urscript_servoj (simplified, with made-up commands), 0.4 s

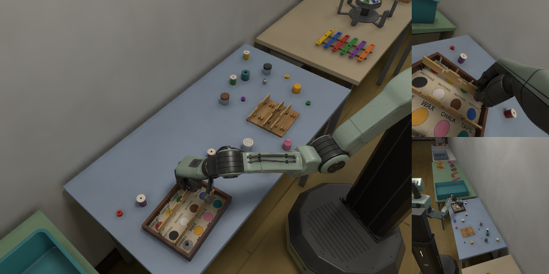R joints 8 35 78 -30 -85 44, 755 -194 78, 3 -6 -100, 53 -85 7, 0, tips 19 47 148, 30 65 150, 8 64 149, -13 52 67. Torso joints 615. Base. Camera 916 355 1025, -25 -59 -77, -90 43 -4
servoj([0.1476, 0.6120, 1.3676, -0.5252, -1.4852, 0.7727])
rq_move(255)
set_thumb([0.019, 0.047, 0.148])
set_index([0.030, 0.065, 0.150])
set_middle([0.008, 0.064, 0.149])
set_ring([-0.013, 0.052, 0.067])
set_torso([0.615])
set_base([0.000, 0.000, 0.0000])

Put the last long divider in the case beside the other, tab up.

servoj([0.1488, 0.6048, 1.3537, -0.5206, -1.4629, 0.7873])
set_thumb([0.020, 0.062, 0.143])
set_index([0.028, 0.056, 0.147])
set_middle([0.007, 0.057, 0.145])
set_base([0.000, 0.000, 0.0005])
